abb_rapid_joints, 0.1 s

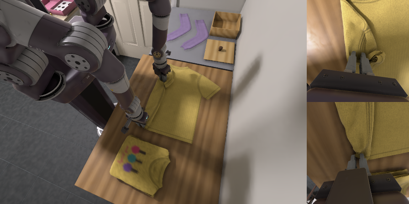R joints -13 31 76 69 16 0 -93, 343 -124 21, 6 1 -100, 100 0 6, 14. L joints 1 47 48 90 1 -10 -115, 363 195 22, 8 0 -100, 92 -39 7, 16. Torso joints 833. Base. Camera 534 -334 728, -22 44 -87, 94 33 -7
T_ROB_R: MoveAbsJ [-13.1,31.1,76.0,69.4,16.3,-0.4,-93.0], vmax, fine, tool0;
T_ROB_R: g_MoveTo 13.9;
T_ROB_L: MoveAbsJ [1.0,46.7,47.8,90.3,1.1,-9.6,-115.0], vmax, fine, tool0;
T_ROB_L: g_MoveTo 15.7;
Set_torso [833.1];
Set_base [0.0,0.0,0.0];

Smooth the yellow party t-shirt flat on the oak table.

T_ROB_R: MoveAbsJ [-12.9,32.4,74.2,70.0,16.3,-0.4,-93.1], vmax, fine, tool0;
T_ROB_R: g_MoveTo 22.3;
T_ROB_L: MoveAbsJ [0.5,47.3,47.3,89.5,1.3,-8.8,-114.8], vmax, fine, tool0;
T_ROB_L: g_MoveTo 24.3;
Set_base [-0.1,-0.1,0.0];
